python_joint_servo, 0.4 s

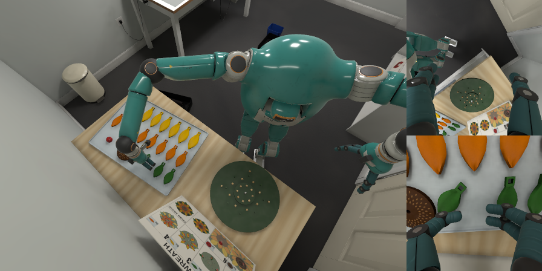R joints 80 94 -88 75 -72 64 106, 450 -587 821, 0 -1 -100, 34 94 -1, 38, tips 0 -29 129, 12 26 129, -12 26 129. L joints 120 86 -75 128 -64 93 90, 359 223 1059, 0 1 -100, 93 36 0, 126, tips 0 75 145, 12 -74 147, -12 -74 147. Torso joints 438. Base. Camera 640 -198 1711, -40 -14 -90, -24 97 -5
right.servo_j([1.391, 1.644, -1.536, 1.318, -1.257, 1.111, 1.843])
right.gripper.move(0.038)
right.move_thumb(0.000, -0.029, 0.129)
right.move_index(0.012, 0.026, 0.129)
right.move_middle(-0.012, 0.026, 0.129)
left.servo_j([2.092, 1.504, -1.304, 2.228, -1.109, 1.627, 1.578])
left.gripper.move(0.126)
left.move_thumb(0.000, 0.075, 0.145)
left.move_index(0.012, -0.074, 0.147)
left.move_middle(-0.012, -0.074, 0.147)
torso.move(0.438)
base.move(0.000, 0.000, 0.000)

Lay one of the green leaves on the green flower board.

right.servo_j([1.372, 1.681, -1.540, 1.275, -1.213, 1.121, 2.241])
right.gripper.move(0.044)
right.move_thumb(0.000, -0.031, 0.129)
right.move_index(0.012, 0.030, 0.131)
right.move_middle(-0.012, 0.030, 0.131)
left.servo_j([2.091, 1.504, -1.304, 2.227, -1.109, 1.627, 1.577])
